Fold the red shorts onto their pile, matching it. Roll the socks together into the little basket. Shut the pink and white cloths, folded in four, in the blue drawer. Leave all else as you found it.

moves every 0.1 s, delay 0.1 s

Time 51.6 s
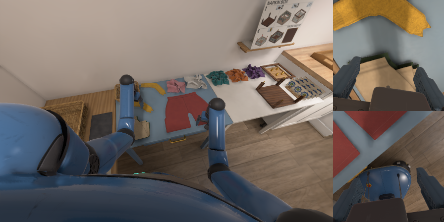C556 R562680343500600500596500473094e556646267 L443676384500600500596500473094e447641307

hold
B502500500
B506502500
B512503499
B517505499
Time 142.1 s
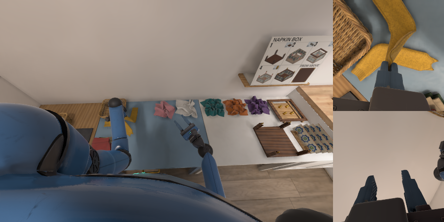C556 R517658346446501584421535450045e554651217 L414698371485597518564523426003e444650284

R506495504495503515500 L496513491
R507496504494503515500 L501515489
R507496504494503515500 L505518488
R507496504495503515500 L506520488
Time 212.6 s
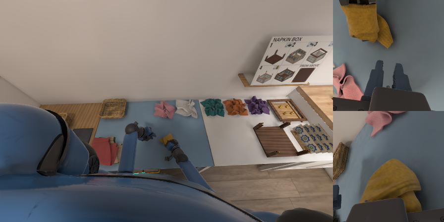C556 R498719341459542581577564506008e553653232 L477708337545587518421548462020e449651246

L527518500501503492500
L522517499501502494500
L517516499501502496500
L511514499
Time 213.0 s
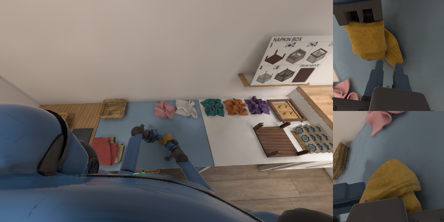C556 R498719341459542581577564506008e553653232 L488716336554583516425556465016e448652248

L506513499500500499491
L504513499
L503512499
L502510500
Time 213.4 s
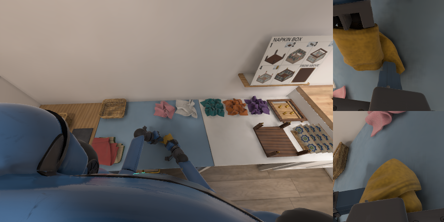C556 R498719341459542581577564506008e553653232 L490722336555582516426557466000e448652250

L501507500
L501504499
hold
L500501500
L500501500
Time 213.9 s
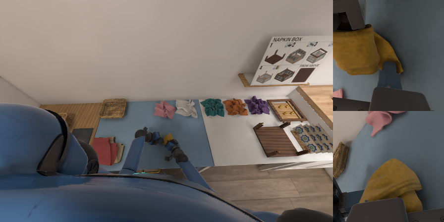C556 R498719341459542581577564506008e553653232 L491724336555582517426557466000e448652251

R500500500500500500508
hold
hold
hold
hold
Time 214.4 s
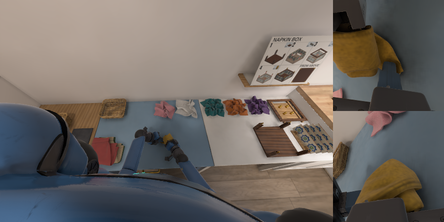C556 R498719341459542581577564506016e553653232 L491724336555582517426557466000e448652251

R502499497
R504499493
R505499491
R505498490
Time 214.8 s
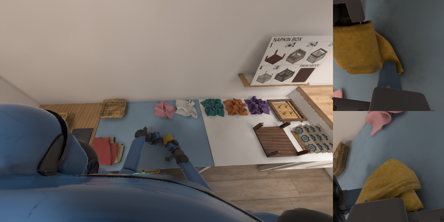C556 R499719339459542581577564506016e554653231 L491724336555582517426558466000e448652251

R505499490
R504499491
R504499491
R505498491
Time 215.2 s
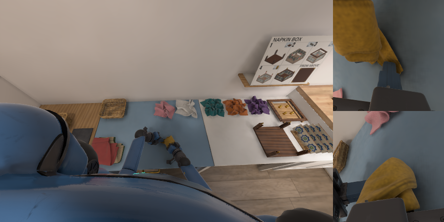C556 R501718335458542581577564506016e556652226 L491724336555582517426558466000e448652251

R505499490
R504499492
R503499495
hold
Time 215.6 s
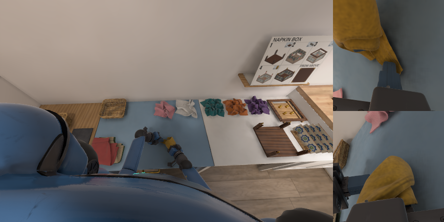C556 R503718331458542581576564506016e558652223 L491724336556581517426558466000e448652251

hold
hold
L498497500
L496493500
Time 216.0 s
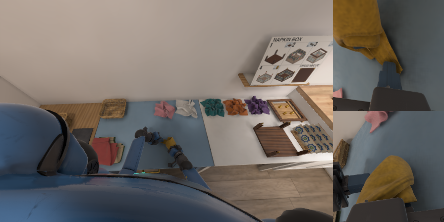C556 R503718330458542581576564506016e559652222 L491724336556581516426558466000e448652251

R500500500499499499500 L494490499
R499500501497498497500 L492489499500500500513
R499500503496497496500 L487488501499500501500
R499500504495497495500 L480487503498500503525
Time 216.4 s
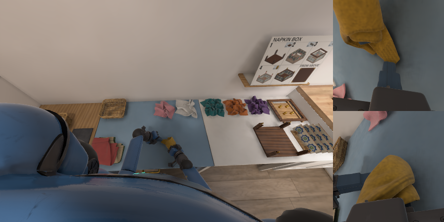C556 R503718331458545579578562506016e558652222 L488720336555582516426557465000e448652249

R498501505495496494500 L471486505498500505500
R498501508495495494500 L465486507497500507523
R497502509494495494500 L464487507496500507500
R496502510493495493500 L465489507497500507512
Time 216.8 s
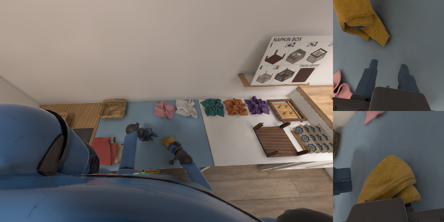C556 R502718334457555572583556507016e557652225 L475714338549586513421550463037e450652251

R496502511492495493500 L472492506497500506500
R496501511491496494500 L481494504498500504500
R497501509490496495500 L491497502
R498501507490496496500 L498499501
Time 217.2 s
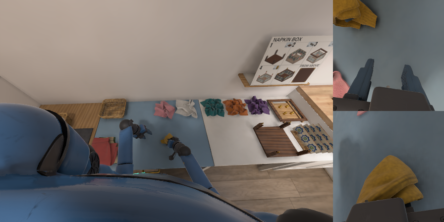C556 R500719338458567561587549506016e554653231 L464710340542590510418543462050e451652255

R498500505490496496500 L500500500500500501500
R499500502489495496506 L500500500
R500500501489495496500
R500500500489495496500
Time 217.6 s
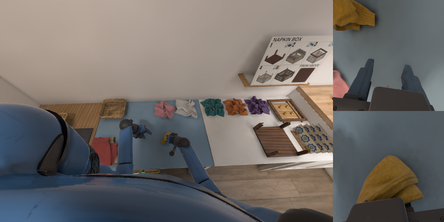C556 R500719340459578546590544505016e551652239 L464710340542590510418542462050e450652255

R500500500488495495500
R500500500488495495500
R500499500489496496500
R500499500489496496500
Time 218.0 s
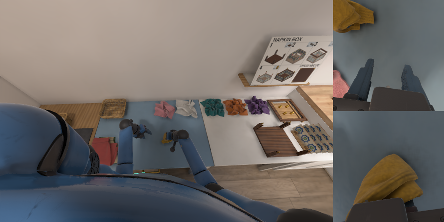C556 R500720340461588529592539504022e548651248 L464710340542590510418542462050e450652255

R500500500489495496500
R500500500489496496500
R500500499490497497500
R500499500491497497500
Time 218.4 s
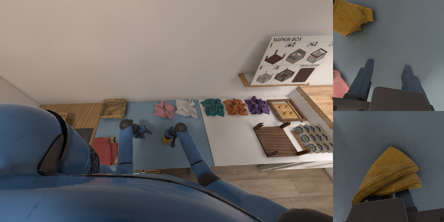C556 R500719340465593512594535504022e545649257 L464710340542590510418542462050e450652255

R500499500
hold
hold
hold
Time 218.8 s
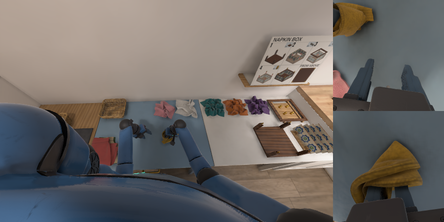C556 R500719340467594505594533504022e543647262 L464710340542590510418542462050e450652255

R501498500
R501495500
R502492499
R502491499499500500500
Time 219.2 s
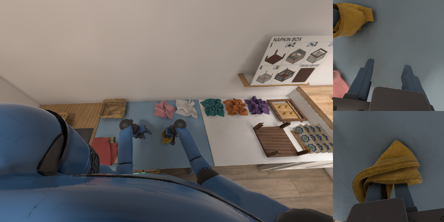C556 R500718340467594506594533504022e544647262 L464710340542590510418542462050e450652255

R502490500
R503488500
R503488499
R502488499
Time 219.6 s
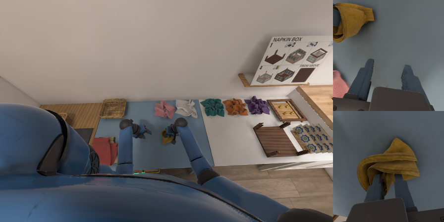C556 R501713339467594505594533504022e544648261 L464710340542590510418542462050e450652255

R502486500
R503484499
R503483499
R502482498
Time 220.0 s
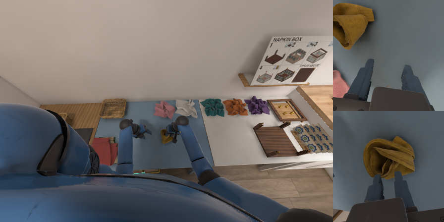C556 R502707339467594505594533504022e545648260 L464710340542590510418542462050e450652255

R502480497
R502478495
R502477494
R501477493
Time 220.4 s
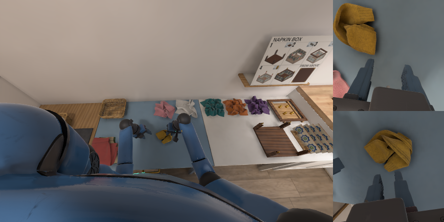C556 R503697338467594505594533504022e545649259 L464710340542590510418542462050e450652255

R501480493
R501485494
R500492497
hold
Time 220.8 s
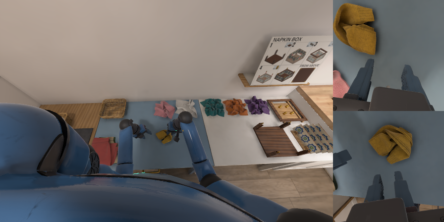C556 R504690335467594505594533504022e546649257 L464710340542590510418542462050e450652255

hold
hold
R509499500500501500500
R518498501500504500500 L501500500
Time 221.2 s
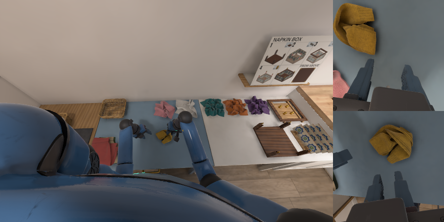C556 R504689335467594505594533504022e546649257 L464710340542590510418542462050e450652255

R525498502500506500500 L502499500
R530498503500507500500 L503499500
R534498503500508500500 L506501500500499501500
R537498503500508500500 L510502501500498502497
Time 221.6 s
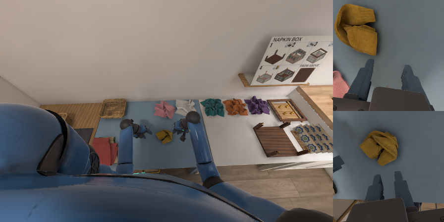C556 R518688336467594508594533493022e550650254 L465711340541591511418542461050e450652255

R539498503500508500500 L515503502500497504500
R539497503500509499500 L519504502499495505500
R538498503500509499500 L522506503500494506500
R536498503500508500500 L523507503500494506494
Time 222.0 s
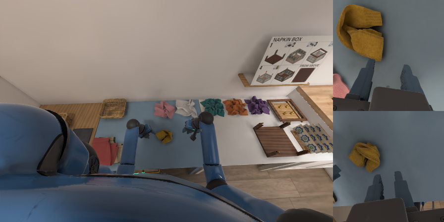C556 R533687337469594512593533482022e552650253 L472712341535593512418536456047e449652255

R531498503500507500500 L522507503500495506500
R525498503500506499500 L520507503500495506500
R518499502500504499500 L516508502500496504500
R512499501500503499500 L511508502500497502500
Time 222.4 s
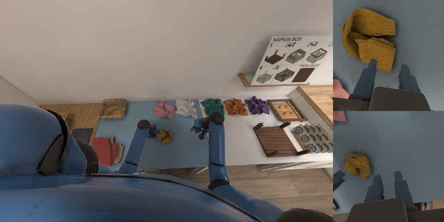C556 R546687338470594515590533473022e555650252 L482716343524596515418528449041e448653257

R506499500 L506508501
L503510500
L501511499
L501512500
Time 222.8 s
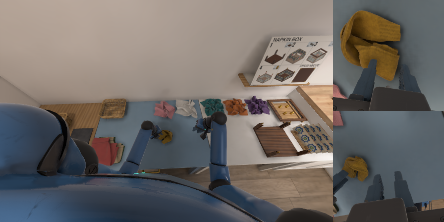C556 R548687338471594516590533471022e556650252 L484720343523596515419528448041e448653258

L501510500
L500507500500500500496
L501504500
L502501501500500500492
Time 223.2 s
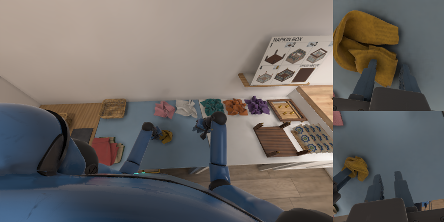C556 R548687338471594516590532471022e556650252 L484724343523596515419528448041e448653259

L502499502
L502499502500500500489
L502499501
L502499501500500500496
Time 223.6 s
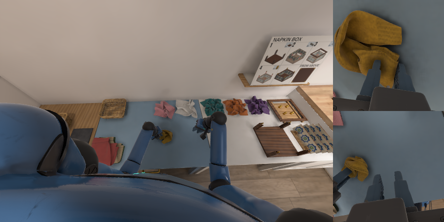C556 R548687338471594516590532471022e556650252 L485724344523596515419528448028e449653260

L502499501
L502499501500500500490
L502499501500500500490
L502499501500500500493
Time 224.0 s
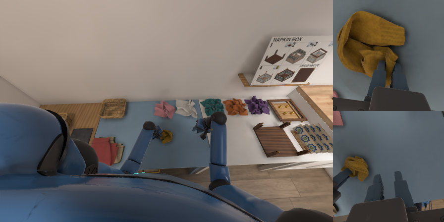C556 R548687338471594516590532471022e556650252 L486723344523596515419528448014e449653260

L501500500500500500493
hold
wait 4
L500501500
L500502500
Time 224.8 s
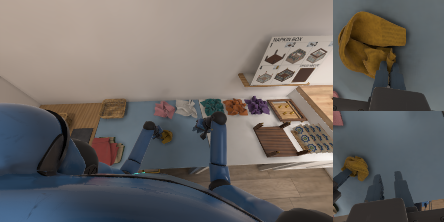C556 R548687338471594516590532471022e556650252 L486724344523596515419528448007e449653261

L499502503500499500500
L497500506500498500500
L494500511500497500500
L492500515500496500500
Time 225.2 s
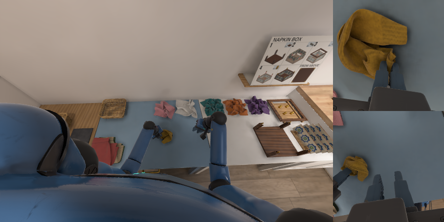C556 R548687339471594516590532471022e556650252 L485724346523596515420528447007e450653263

L490500518500495500500
L489500519500494501500
L488500519501493501500
L487500517501492500500
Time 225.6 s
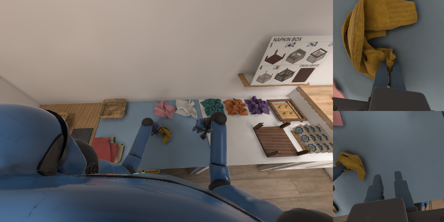C556 R548687338471594516590532471022e556650252 L482724353522596516424527441007e451653267

L486500514500492500500
L485500510500493500500
L484500506500494500500
L483500504500493501500
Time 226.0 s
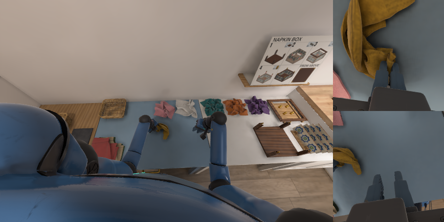C556 R548687338471594516590532471022e555650252 L476724359520596519431528433007e451652271

L481500503500492501500
L479500501500492500500
L477500501500492500500
L476500501500493500500
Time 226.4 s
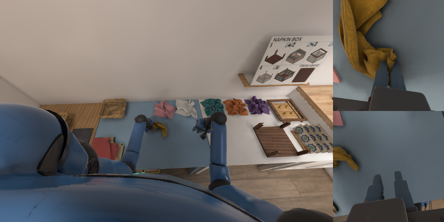C556 R548687338471594516590532471022e555650252 L467724361518596521439528426007e450652270

L476500500500494500500
L477500499500495501500
L477500498500496501500
L476500496500496500500
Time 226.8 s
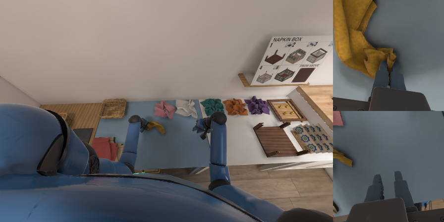C556 R548687338471594516590532471022e556650252 L457724361515596523446528420007e449652269

L476500495500497500500
L477501494500498501500
L480500495500498501500
L485500496500498500500
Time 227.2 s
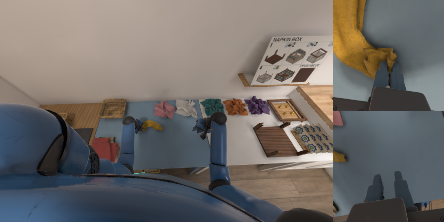C556 R548687338471594516590532471022e556650252 L447724359514596524450528418007e449653267

L492500498
hold
hold
L500500500
hold
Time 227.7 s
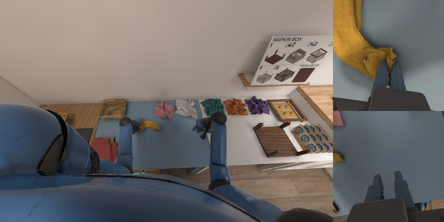C556 R548687338471594516590532471022e555650252 L442724358514596524451528417007e449653267

L500499500499500501500
L501496500498500502500
L502493501496500504500
R500500500 L502491502495501505500
L503490503494501506500
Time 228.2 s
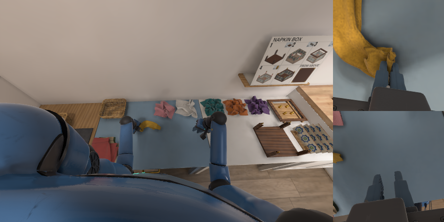C556 R548687339471594516590532471022e556651252 L443723358511597521450523416007e449653268

L503491502494501507500
L503491503494501507500
L504492504493502508500
L505492504492503508500
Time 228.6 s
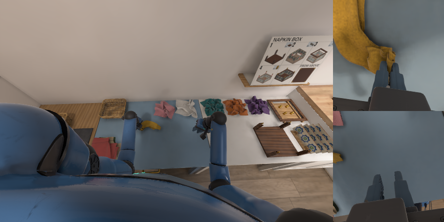C556 R548687338471594516590532471022e556650252 L444718359501599512447511416007e449652273

L505492505492504509500
L505493507492505509500
L506494507492506510500
L506494506493506510500
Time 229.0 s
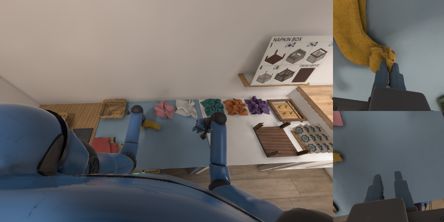C556 R548687338471594516590532471022e556650252 L446715362488599501442494419007e450651281

L507496506493507510500
L507497506493507510500
L507498506494507510500
L505499504495506508500
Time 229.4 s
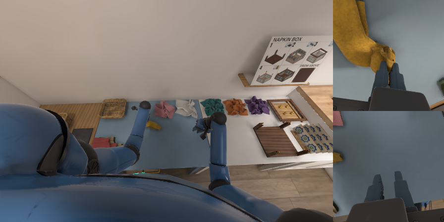C556 R548687338471594516590532471022e556650252 L449714364472596492436476427007e454648290

L503499502497503504500
hold
hold
hold
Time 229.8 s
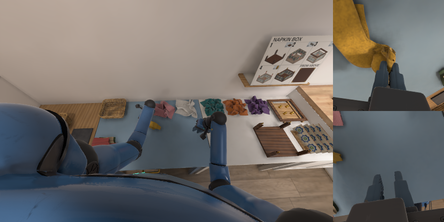C556 R548687338471594516590532471022e555650252 L451713365465593490435467432007e456647294

hold
L500500500
hold
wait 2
L503500502498504505500
